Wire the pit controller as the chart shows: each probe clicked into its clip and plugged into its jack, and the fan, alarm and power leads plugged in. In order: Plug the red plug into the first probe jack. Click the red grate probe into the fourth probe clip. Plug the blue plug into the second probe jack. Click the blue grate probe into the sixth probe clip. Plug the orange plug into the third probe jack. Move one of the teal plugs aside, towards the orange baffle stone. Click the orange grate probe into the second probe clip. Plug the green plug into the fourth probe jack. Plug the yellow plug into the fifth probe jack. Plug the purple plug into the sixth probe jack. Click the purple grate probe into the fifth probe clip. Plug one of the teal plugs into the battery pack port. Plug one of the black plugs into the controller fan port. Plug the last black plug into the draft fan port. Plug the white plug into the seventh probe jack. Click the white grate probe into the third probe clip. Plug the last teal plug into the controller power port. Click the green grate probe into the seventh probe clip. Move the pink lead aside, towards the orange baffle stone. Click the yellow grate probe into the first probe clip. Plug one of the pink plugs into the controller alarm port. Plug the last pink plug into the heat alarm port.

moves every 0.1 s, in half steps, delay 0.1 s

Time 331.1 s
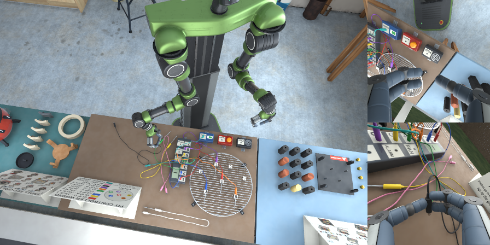C566 R459869370528566430444452433004t500489625i512509629m488511629e512802426 L615827389475595480594529518022t500520630i512481631m488481630e588802473

hold
B498497500
B494488500
B488475500
B482463500
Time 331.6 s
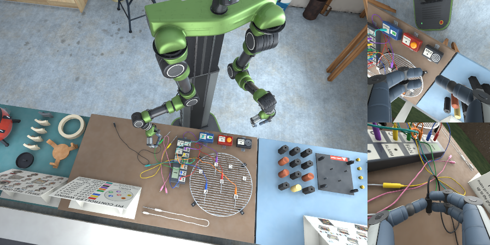C566 R458869370527566430444452433004t500489625i512509629m488511629e510802426 L614828390475595480594529518022t500520630i512481631m488481630e586802474

B477455499
B474449499
B472445499
B472445500
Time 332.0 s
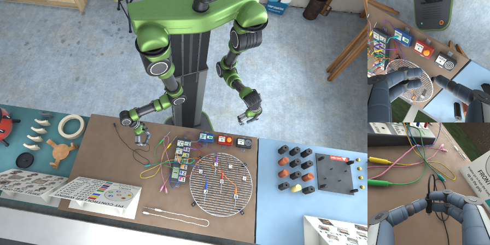C566 R436869373527566430443452433004t500489625i512509629m488511629e489803429 L592827393475595480594529518022t500520630i512481631m488481630e566802477

B474449500
B478456500
B482465499
B488475499
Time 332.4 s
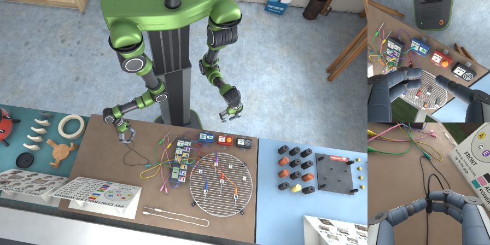C566 R411870378528566430443452433004t500489625i512509629m488511629e465802434 L567827398475595480594528518022t500520630i512481631m488481630e541802481

B494487500
hold
hold
hold
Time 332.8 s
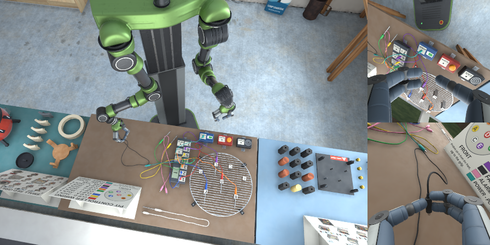C566 R403870379528565430443452433004t500489625i512509629m488511629e457802436 L559827399475595480594528518022t500520630i512481631m488481630e533802482

hold
hold
hold
hold
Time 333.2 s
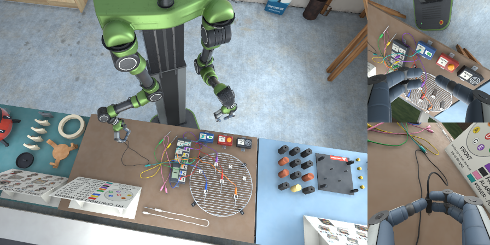C566 R405869379527566430443452433004t500489625i512509629m488511629e457802435 L561827398475595480594529518022t500520630i512481631m488481630e534802482

hold
hold
hold
hold
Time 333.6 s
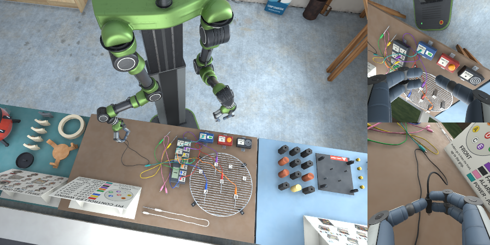C566 R404869379527566430443452433004t500489625i512509629m488511629e457802435 L560827398475595480594529518022t500520630i512481631m488481630e533802482

hold
R502500499
R522502487494496492500
R546502473487490484500
